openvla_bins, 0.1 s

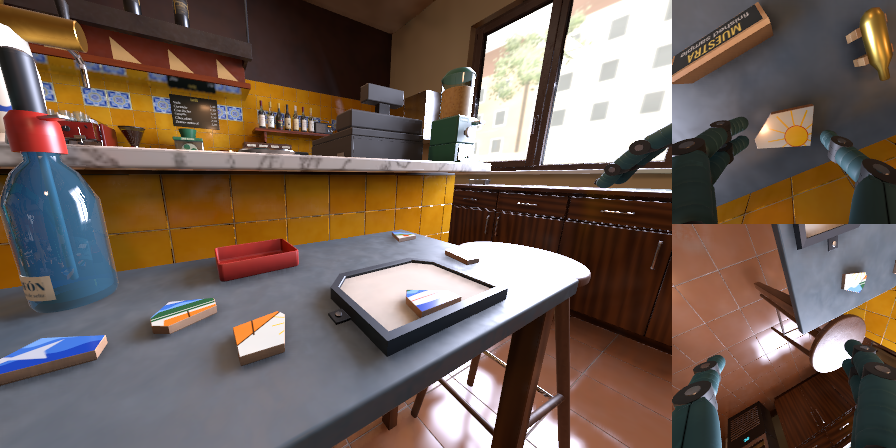R 390 -25 241, 16 79 59, -22 -55 80, 126, tips 0 -75 146, 12 74 147, -12 74 147. L -711 114 204, 0 98 19, -100 -1 3, 79, tips 0 49 146, 12 -47 147, -12 -47 147. Base. Camera 186, 0 -98 -21

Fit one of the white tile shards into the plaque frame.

128 128 128 128 128 128 255 128 128 128 128 128 128 128 128 128 129 128 129 128 128 128 160 128 128 128 128 128 128 128 128 128 128 128 128
